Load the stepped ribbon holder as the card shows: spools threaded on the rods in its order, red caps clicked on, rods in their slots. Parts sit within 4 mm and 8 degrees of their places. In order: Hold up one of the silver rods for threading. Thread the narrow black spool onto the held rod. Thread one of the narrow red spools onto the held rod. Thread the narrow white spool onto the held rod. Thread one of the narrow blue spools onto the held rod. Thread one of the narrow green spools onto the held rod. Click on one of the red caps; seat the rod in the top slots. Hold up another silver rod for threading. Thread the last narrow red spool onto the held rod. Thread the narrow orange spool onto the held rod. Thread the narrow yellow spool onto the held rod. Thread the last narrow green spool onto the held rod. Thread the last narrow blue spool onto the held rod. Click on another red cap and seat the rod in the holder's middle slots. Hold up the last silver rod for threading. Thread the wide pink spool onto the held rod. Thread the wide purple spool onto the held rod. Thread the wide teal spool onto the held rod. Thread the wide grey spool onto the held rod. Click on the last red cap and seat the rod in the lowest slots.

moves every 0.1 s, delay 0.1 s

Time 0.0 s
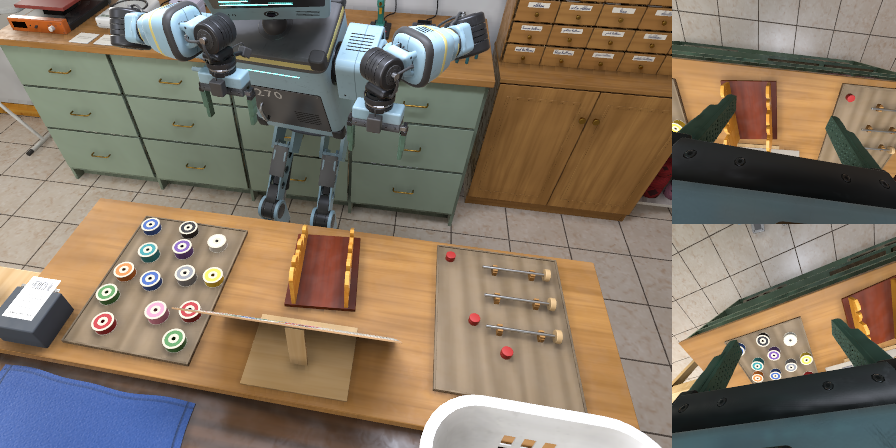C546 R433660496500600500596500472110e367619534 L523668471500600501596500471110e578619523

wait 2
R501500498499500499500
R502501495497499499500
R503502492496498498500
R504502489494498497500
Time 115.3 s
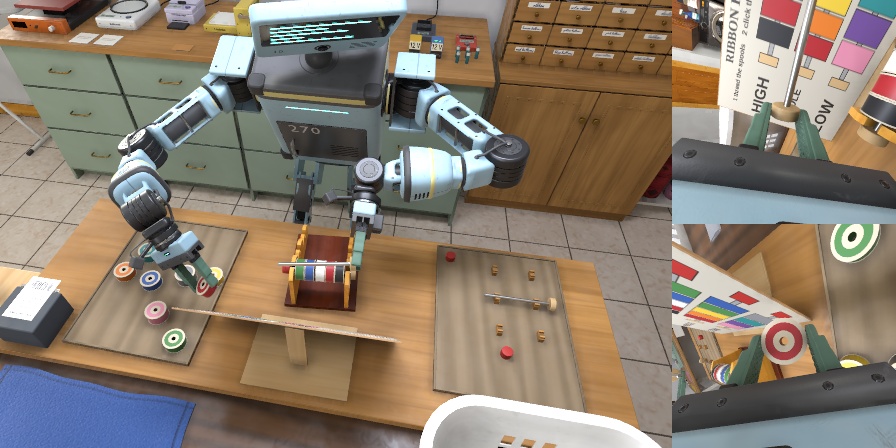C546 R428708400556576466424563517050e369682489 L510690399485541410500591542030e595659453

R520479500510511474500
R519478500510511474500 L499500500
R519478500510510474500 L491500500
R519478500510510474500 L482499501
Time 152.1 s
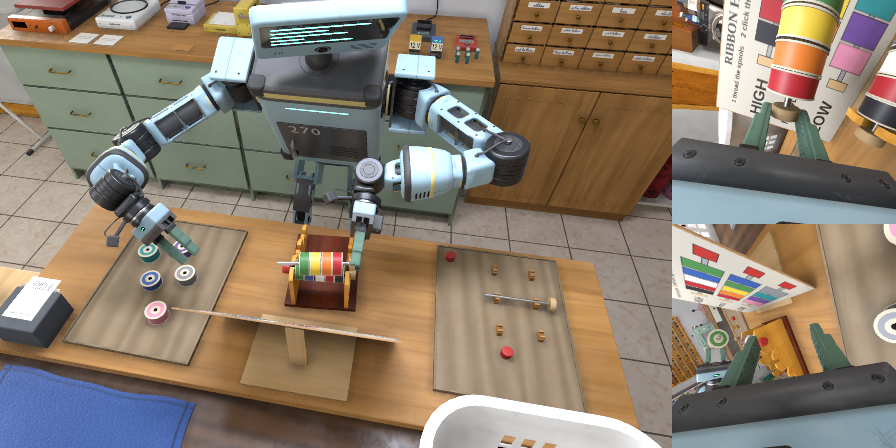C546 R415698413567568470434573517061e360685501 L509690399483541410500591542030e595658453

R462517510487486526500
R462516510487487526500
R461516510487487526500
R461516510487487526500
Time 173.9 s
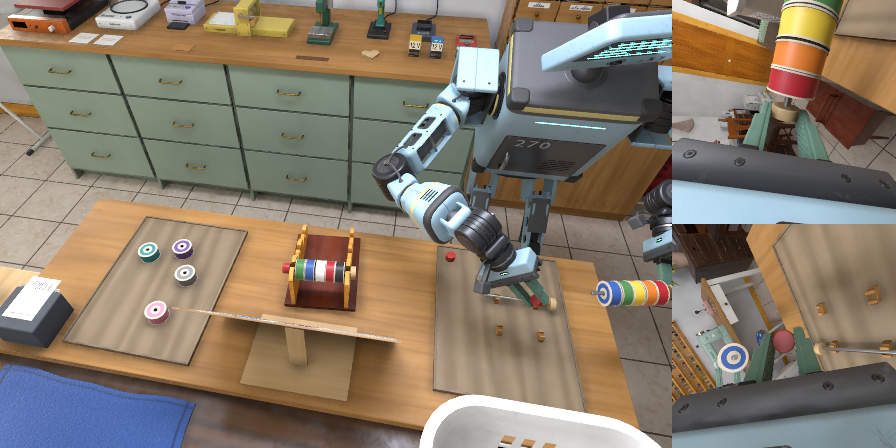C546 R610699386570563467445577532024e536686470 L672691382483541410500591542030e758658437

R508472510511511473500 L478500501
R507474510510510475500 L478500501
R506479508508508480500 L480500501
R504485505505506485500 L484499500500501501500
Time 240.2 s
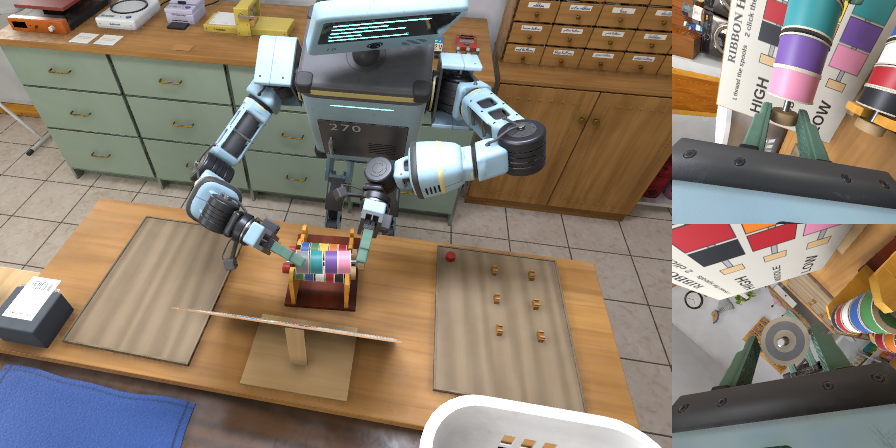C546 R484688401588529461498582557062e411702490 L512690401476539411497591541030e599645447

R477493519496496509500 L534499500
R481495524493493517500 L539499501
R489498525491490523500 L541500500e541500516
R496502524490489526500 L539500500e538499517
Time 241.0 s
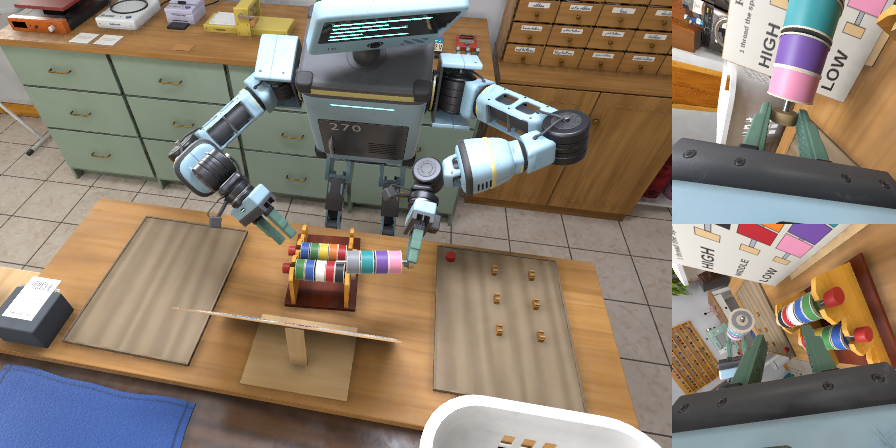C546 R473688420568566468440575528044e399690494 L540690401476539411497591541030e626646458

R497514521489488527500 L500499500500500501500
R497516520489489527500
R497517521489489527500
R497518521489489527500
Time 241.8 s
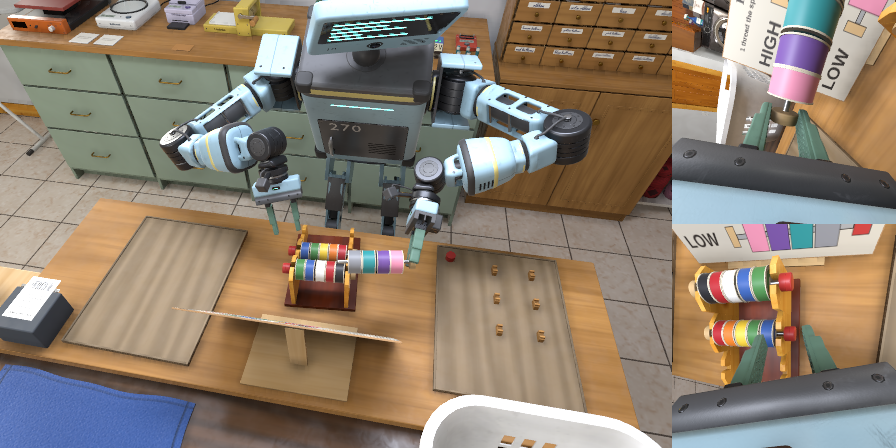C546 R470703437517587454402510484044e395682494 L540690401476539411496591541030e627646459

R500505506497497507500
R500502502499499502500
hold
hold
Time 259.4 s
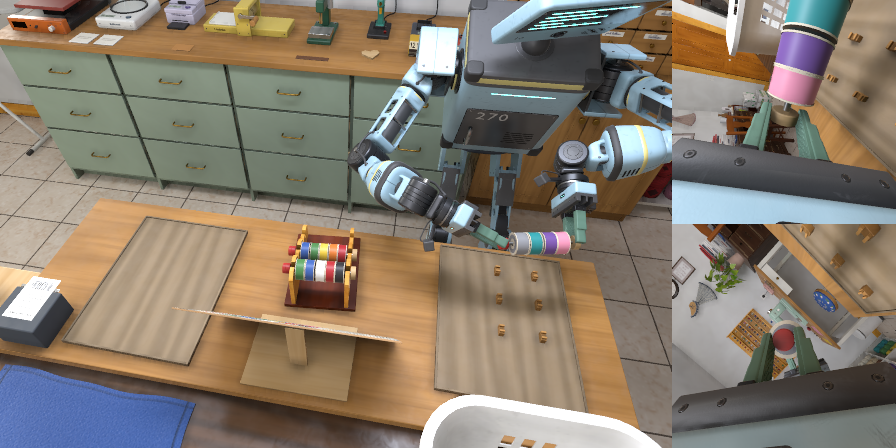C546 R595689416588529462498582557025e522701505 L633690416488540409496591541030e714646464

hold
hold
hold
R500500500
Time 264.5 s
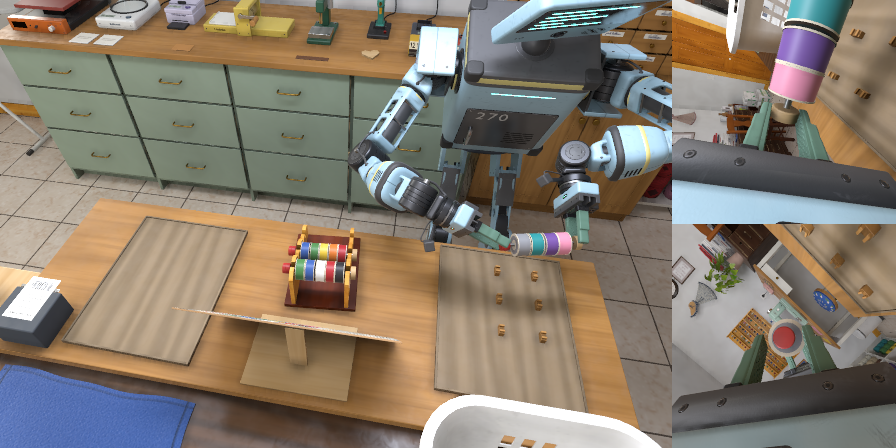C546 R595689416588529462498582557044e522701505 L635690415489540409496591541030e716646464

R464491510 L492499508501503501500
R457492508 L476500511502503501500
R451493502 L466500512502502501500
R450497497 L463500511502502501500e466497493
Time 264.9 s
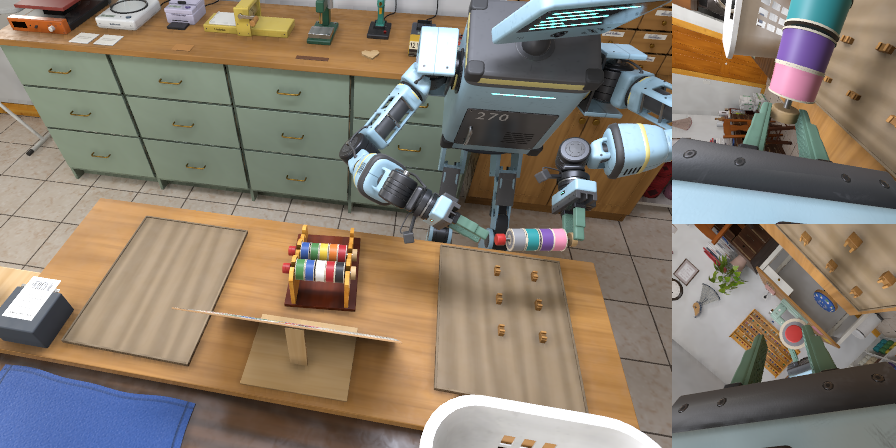C546 R581685419587529461499582557044e514699510 L631690419485543411497590543030e714646463

R450497496 L462500511502503501500
R450498496 L463499512501503501500
R450496495 L464498512501502501500
R450499495 L465501511502502501500
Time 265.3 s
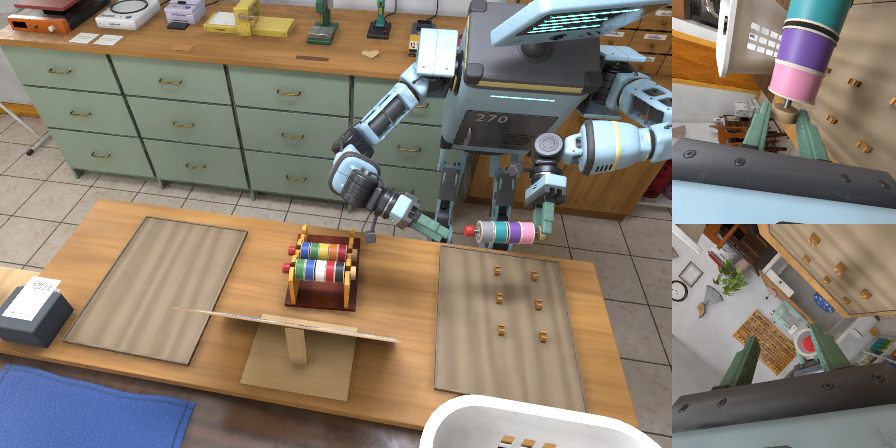C546 R559684417588528461499582557062e510695511 L615690423481545412498589546030e699646461

R450498495 L469501509501503501500
R451498495 L474500508
R454498495 L479499507501501501500
R458499495 L484500505501501501500
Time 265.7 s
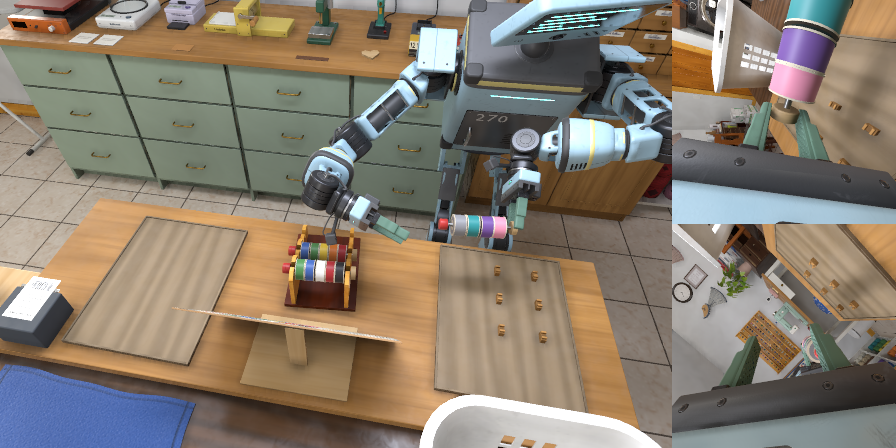C546 R537683415588528461499582557062e508687508 L601690427479546414499588547030e687648461

R467499496e508468482 L491500503
R477499497
R488500499
hold
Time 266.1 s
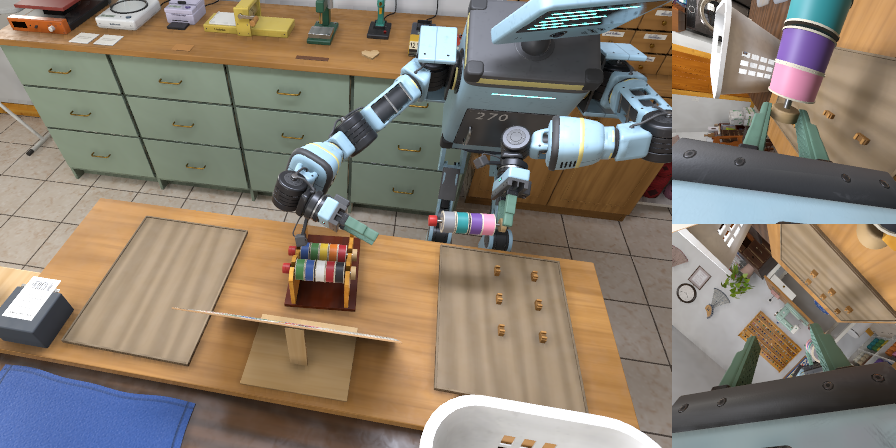C546 R521682413588528461499582557062e511674501 L597690429478547414499588548030e683647461

hold
hold
hold
B500498500
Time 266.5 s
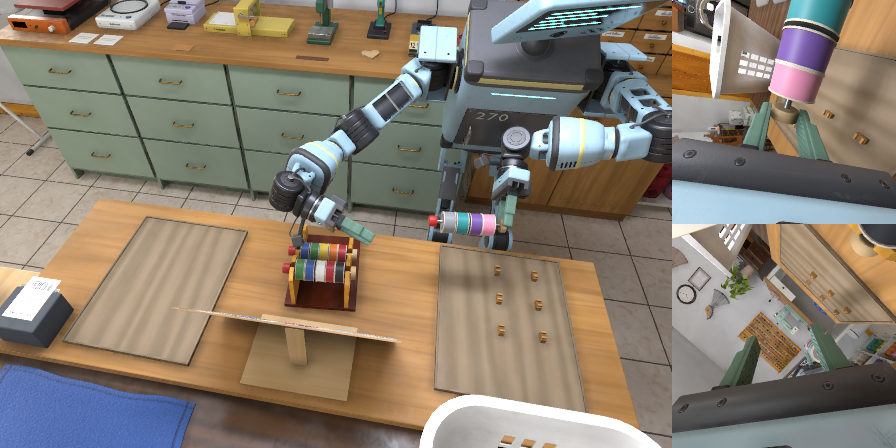C546 R520683413588529461499582557062e512673500 L597691429478547415499588548030e683647461

B500495500
R499500500 B499492500
B498488500
B498484500
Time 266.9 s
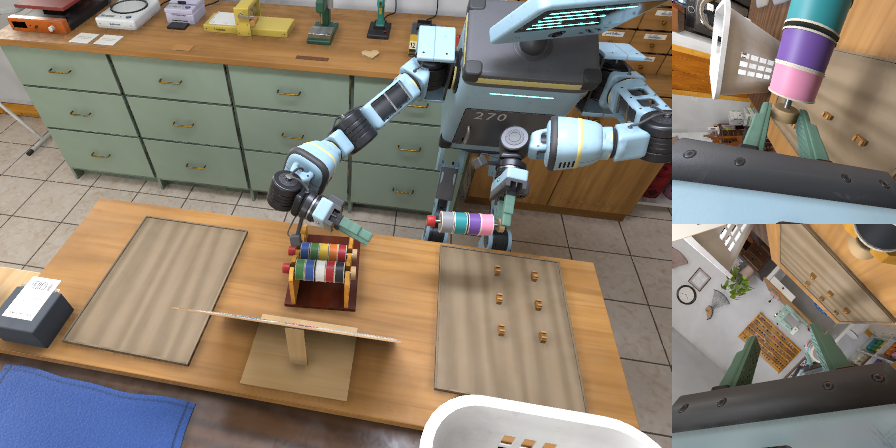C546 R519683413587529461499582557062e510673501 L595691429478547415499588548030e681647461

B498481500
B498478499
B498475499
B497473500
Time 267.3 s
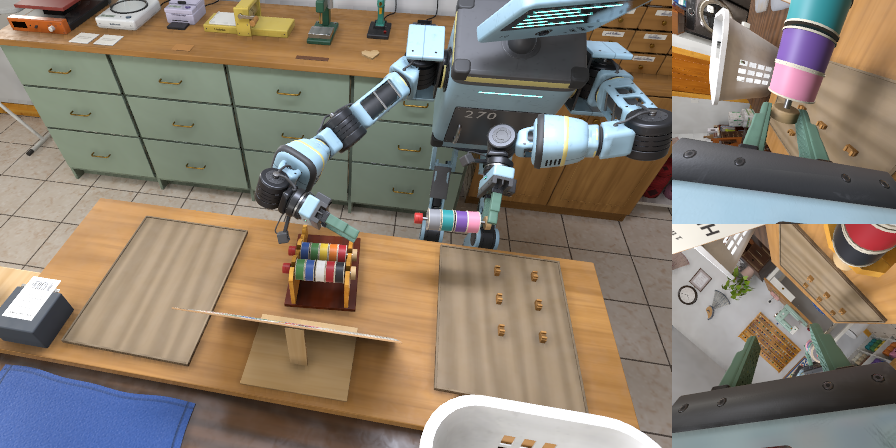C546 R511683415587529461499582557062e502673503 L587690431478547415499588548030e673647463

B497470500
B497468499
B496466499
B496464500
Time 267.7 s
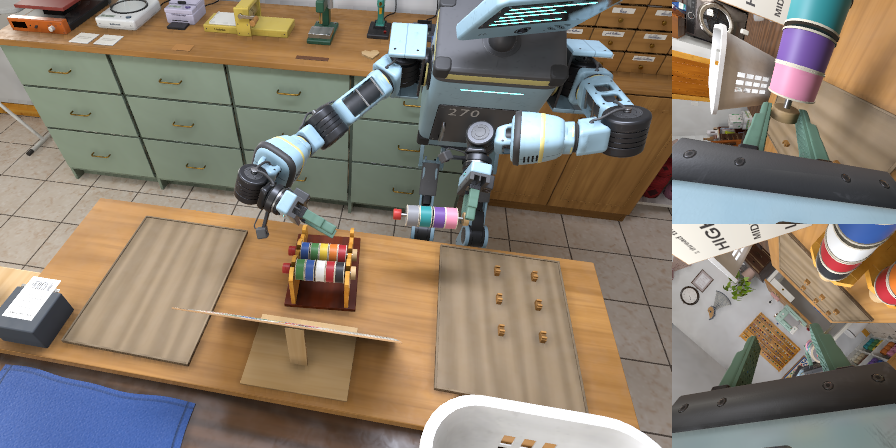C546 R498683418587529461499582557062e489673506 L574690434477547415499588548030e660647466

B496463500
B496463499
B496462499
B496461500
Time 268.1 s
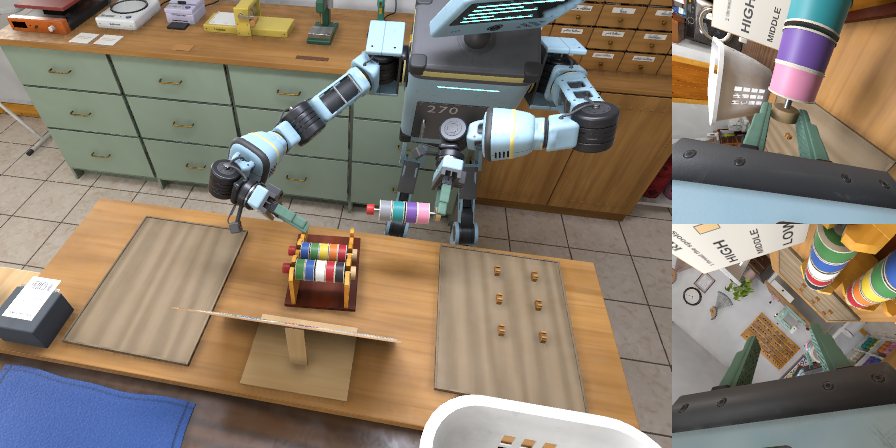C546 R482683423587529461499582557062e474673510 L558690438477547415499588548030e645647470

B496462500
B496462499
B496463499
B496464499
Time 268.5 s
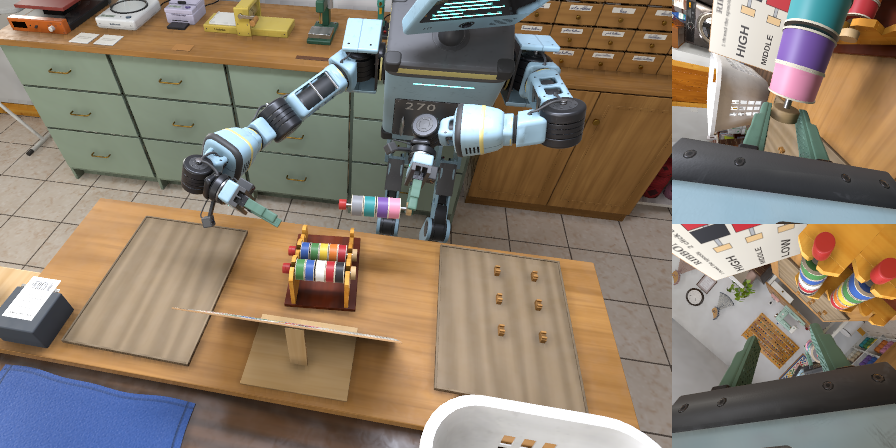C546 R465683427587529460499582557062e457673515 L541690443477547415499588548030e628647474

B497466500
B497468500
B497470500
B497472499
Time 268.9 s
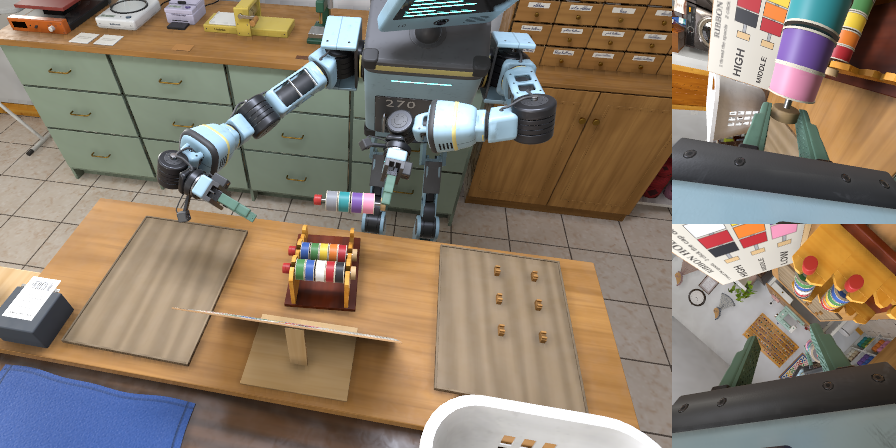C546 R450683431587529460499582557062e442673519 L526690446477547415499588548030e613647478

B497474499
B497477500
B498481500
B499485500
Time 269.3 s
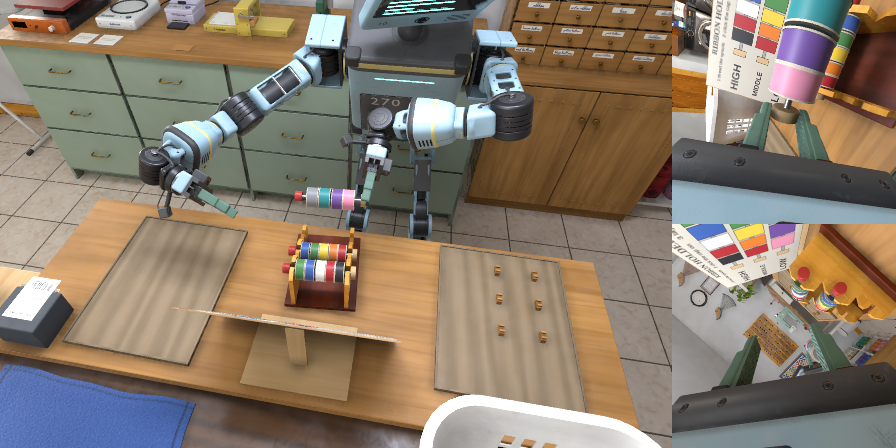C546 R438683434587529460499582557062e431673522 L515690450477547415499588548030e602647481

B499488500
B499491500
B499494499
hold
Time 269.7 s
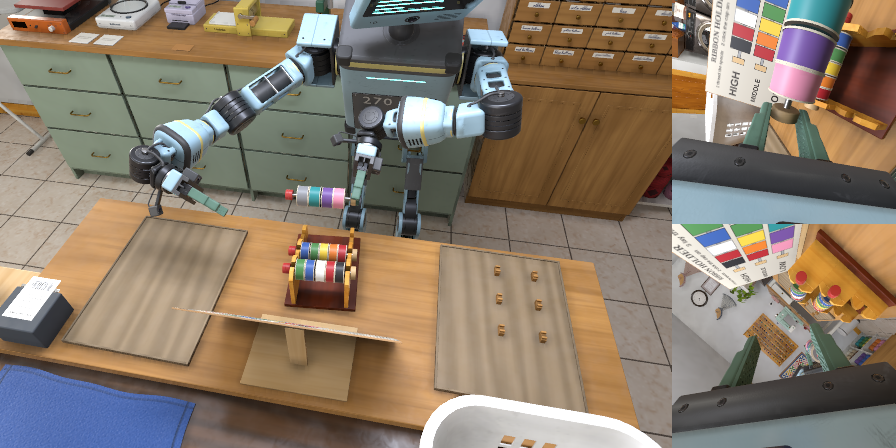C546 R433683435587529460499582557062e425673523 L510691451477547415499588548030e596647482

hold
hold
hold
hold
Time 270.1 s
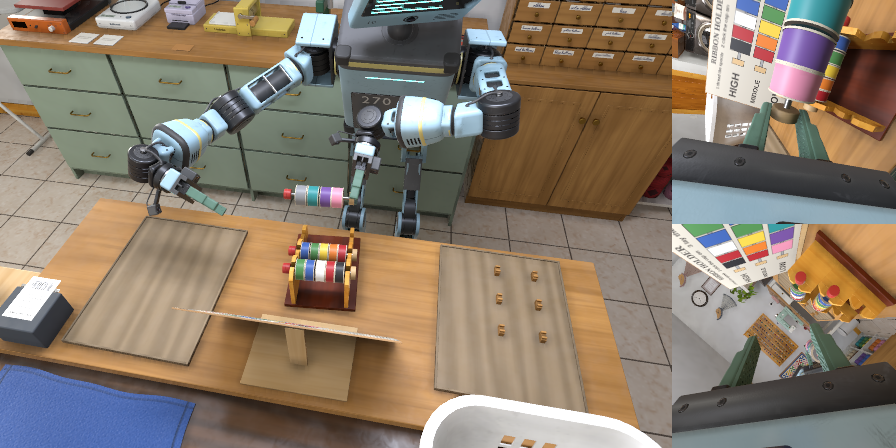C546 R433683436587529460499582557062e425673523 L509690451477547415499588548030e596647482

hold
hold
L501501500
L502509500
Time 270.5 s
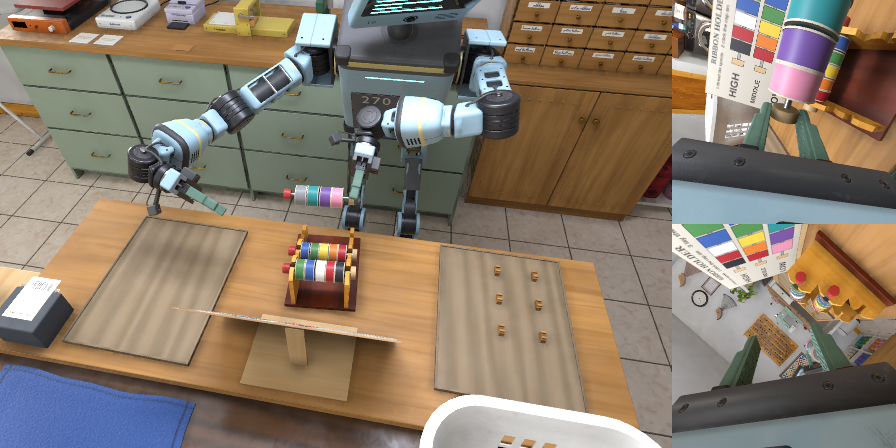C546 R432683436587529460499582557062e425673523 L509690451477547415499588548030e596647482

L504519499
L506528498
L507533497500501501500
L507535498
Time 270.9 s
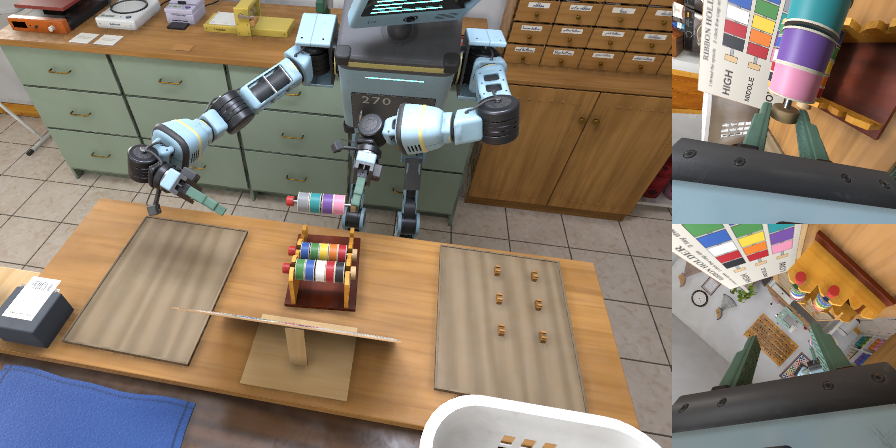C546 R432683436587529460499582557062e425673523 L510696451477547415499588548030e596652482

L506534498
L503528499
L502521500
L501511500
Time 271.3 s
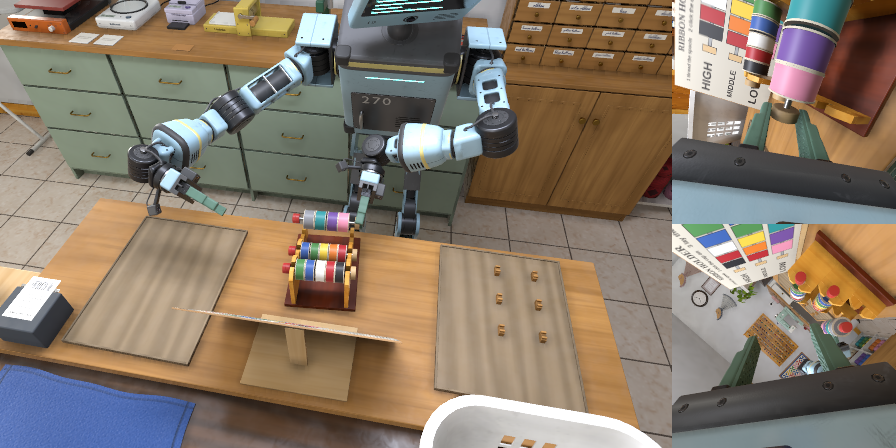C546 R432683436587529460499582557062e425673523 L513712450476547415499588548030e598661481

hold
hold
hold
L500500501
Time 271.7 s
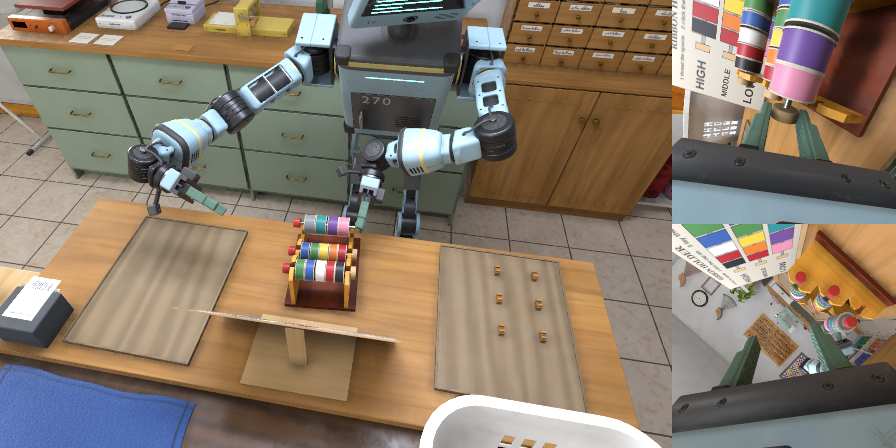C546 R432683436587529460499582557062e425673523 L513715450476547415499588548030e598663481

L500503502500501501500e499498500
L500505502e499499500
L500505501e500501500
L500505500e500503500
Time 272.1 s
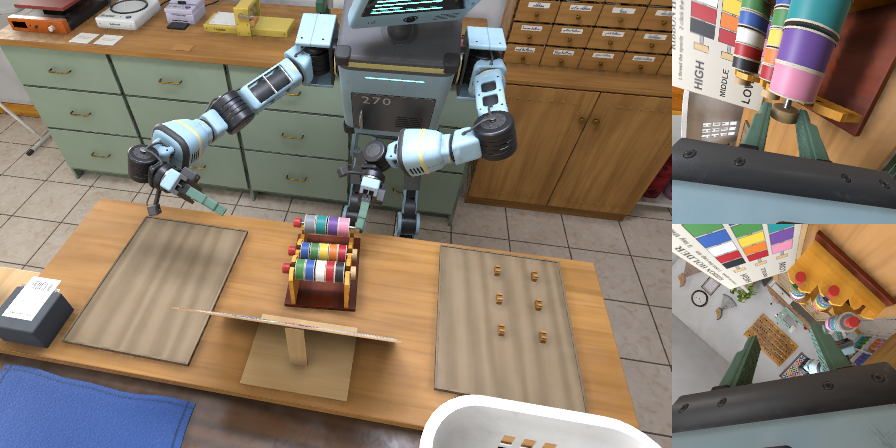C546 R432683436587529460499582557062e425673523 L513717450475547415499588548030e597662481

L500505500e500504500
L500505501e498505501
L499505501e498505501
L499505500
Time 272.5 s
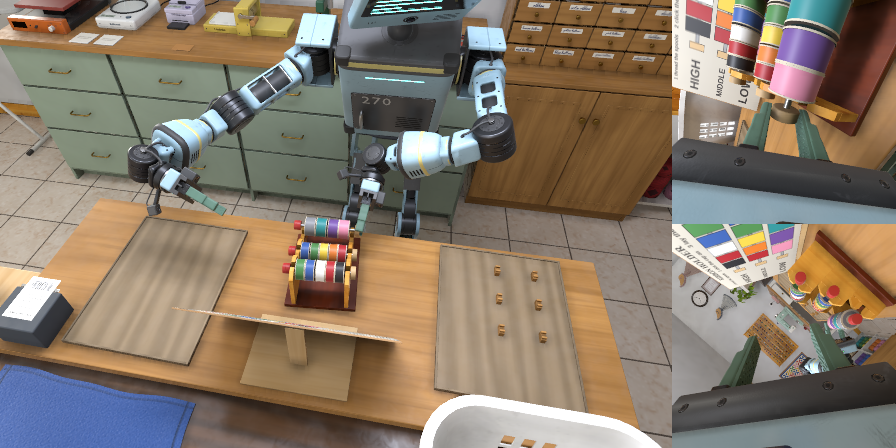C546 R432683436587529460499582557062e425673523 L513719450475547415499588548030e597664481

L500506500
L501505500
L501505500
L500505500
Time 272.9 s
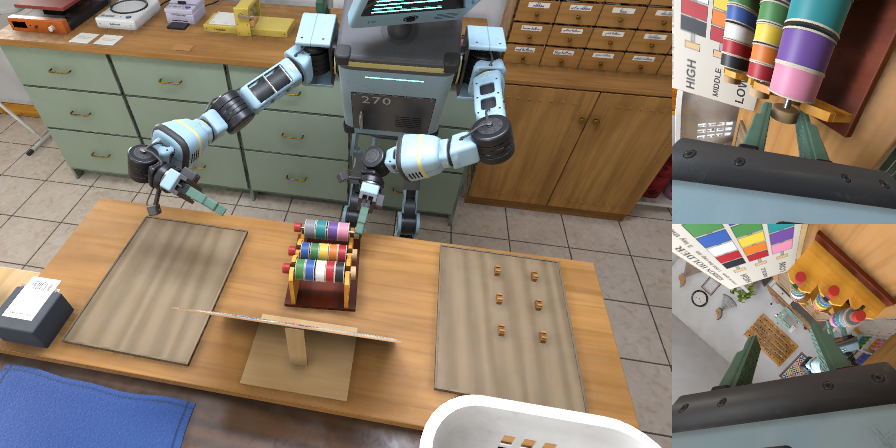C546 R432683436587529460499582557062e425673523 L513722450475547415499588548030e597665482

L500506500
L500506500
L500505500
L500505500
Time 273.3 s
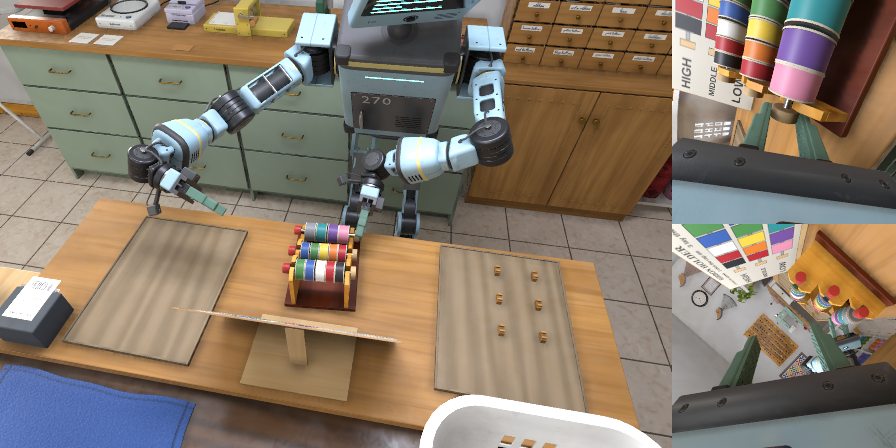C546 R432683436587529460499582557062e425673523 L513724450475547415499588548030e596667482

L500505501
L500505501
L500505500e497498500
L500505500e496496500
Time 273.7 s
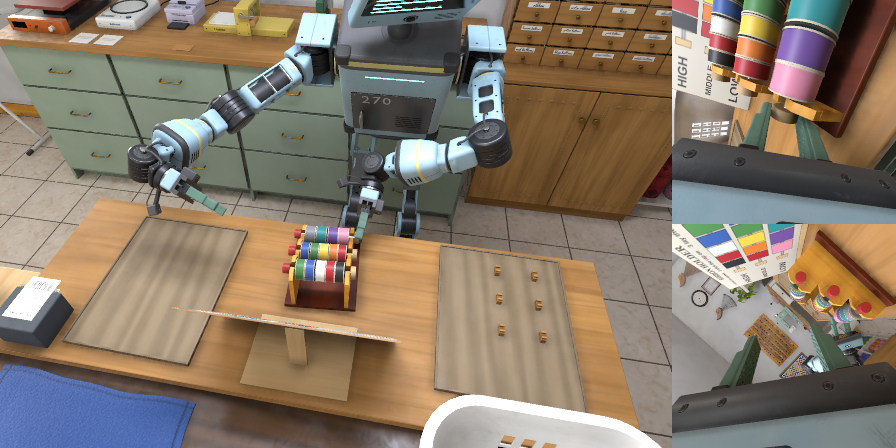C546 R432683436587529460499582557062e425673523 L513727450475547415499588548030e596669482

L500505500e497497500
L499505500e498498500
L500500500
hold
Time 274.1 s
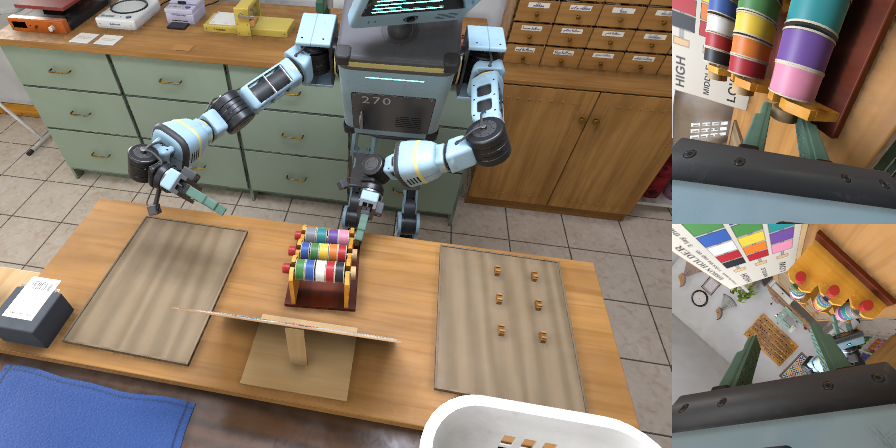C546 R433682436587529460499582557062e425673523 L513728450475546415499588548030e594667482

hold
hold
hold
hold
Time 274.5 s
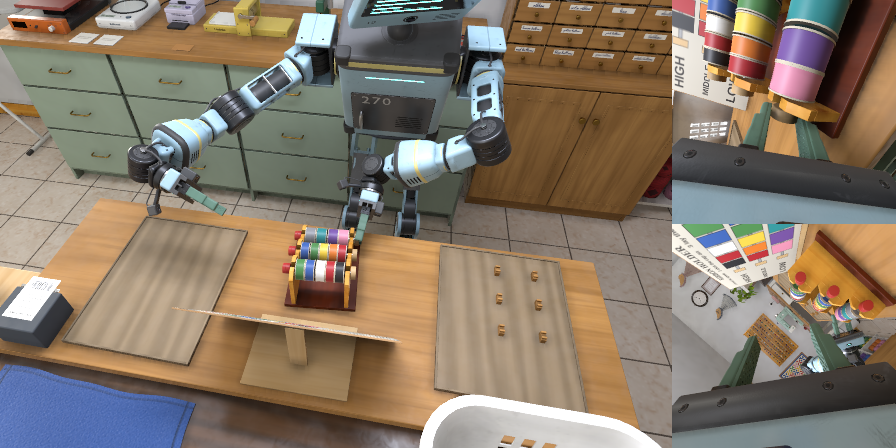C546 R432683436587529460499582557062e425673523 L513728450475546415499588548030e594667482

hold
L500500500500500500516
hold
hold
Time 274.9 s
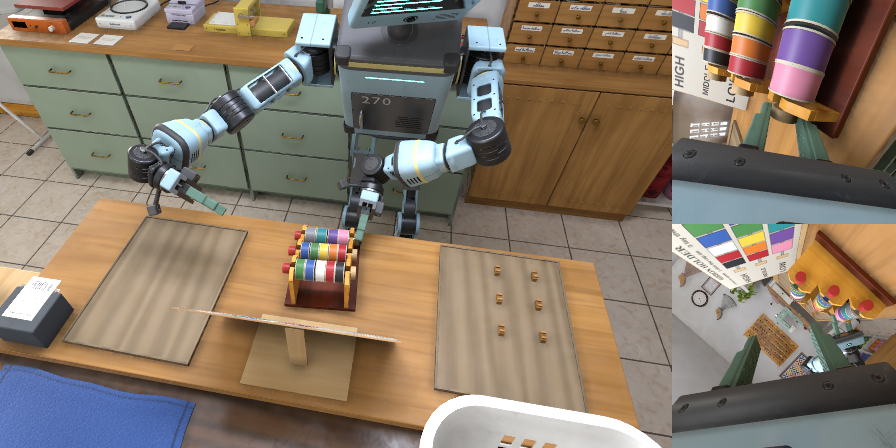C546 R432683436587529460499582557062e425673523 L513728450475546415499588548033e594667482

hold
hold
hold
L506496507
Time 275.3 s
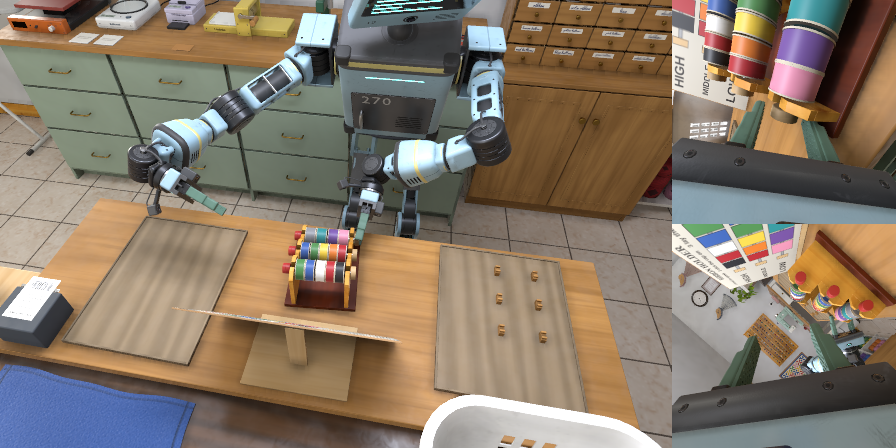C546 R432683436587529460499582557062e425673523 L513728450475546415499588548046e594667482

L513491514
L517486517
L518482515
L518473510
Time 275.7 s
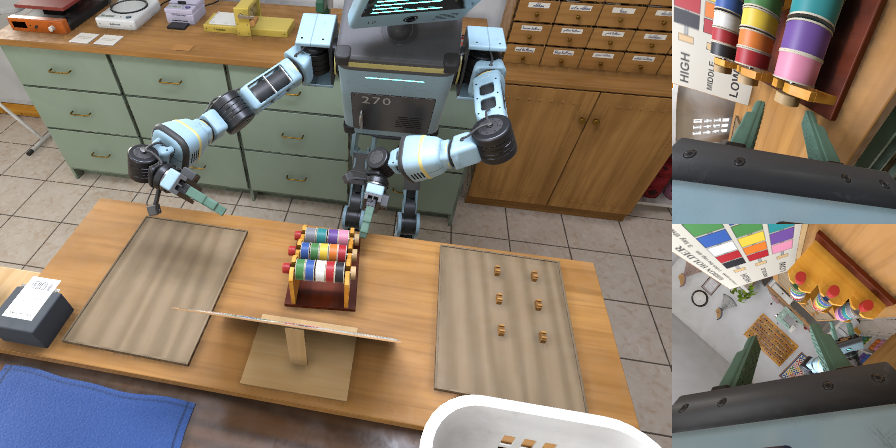C546 R432683436587529460499582557062e425673523 L518724455475546415499588548046e598665481

L519465504
L518461500
L517463499
L513471499
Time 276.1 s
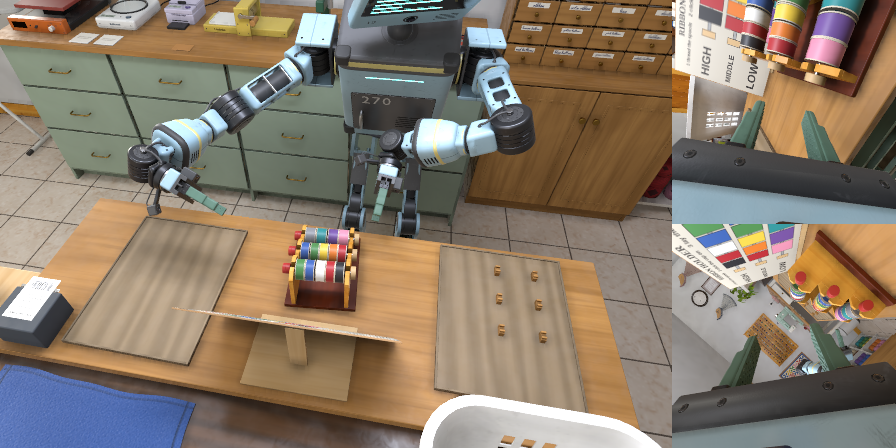C546 R432683436587529460499582557062e425673523 L526710458475546415499588548046e608656481

L509480499
L504489499
hold
hold
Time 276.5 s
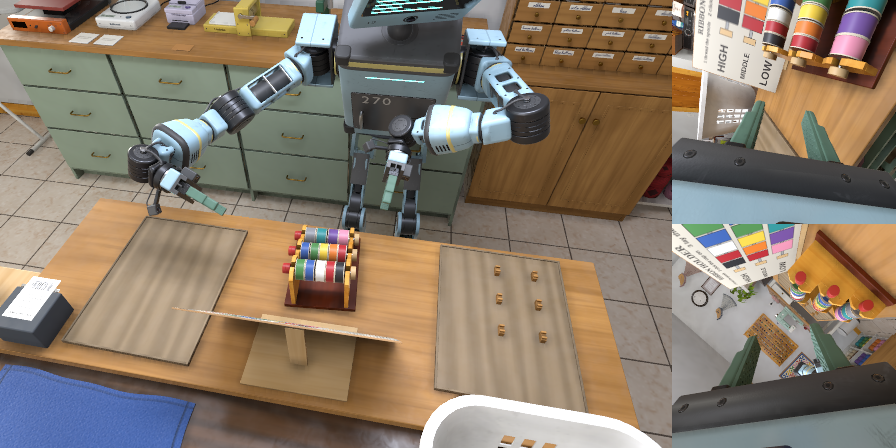C546 R432683436587529460499582557062e425673523 L530701458475546415499588548046e614650482

hold
hold
hold
hold
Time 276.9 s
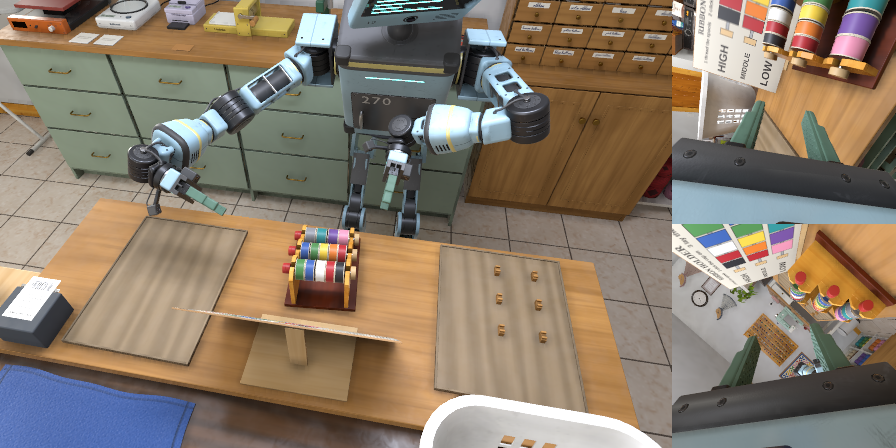C546 R432683436587529460499582557062e425673523 L530701458475546415499588548046e614650482

hold
hold
hold
hold
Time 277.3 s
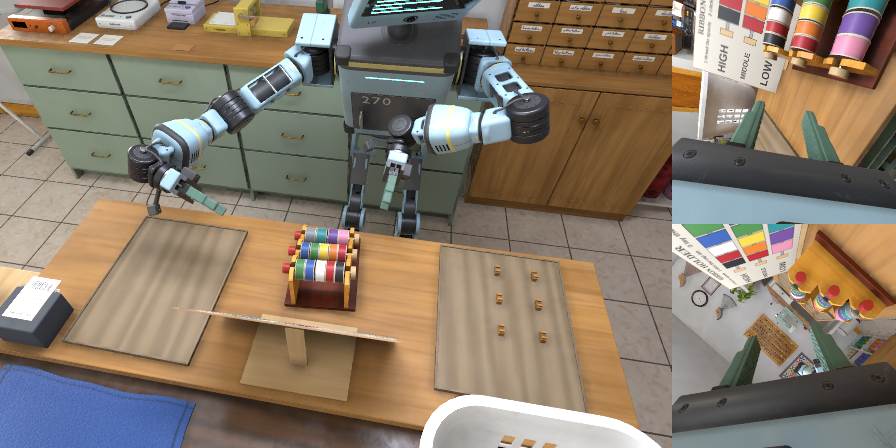C546 R432683436587529460499582557062e425673523 L530701458475546415499588548046e614650482

done
